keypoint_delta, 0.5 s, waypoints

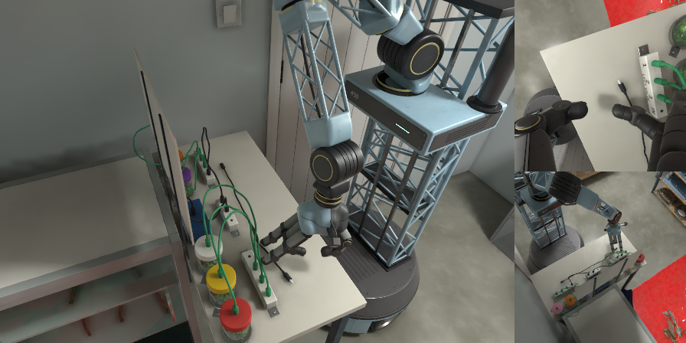R 150 745 523, -7 99 -11, -100 -8 -5, 36, tips 0 -31 158, 30 122 160, 0 29 160, -30 119 162. Camera 1678, 1 67 74, 100 -1 0

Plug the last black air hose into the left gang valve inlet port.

R483502513479498479502501536t500500501i500506494m500500500r500506494
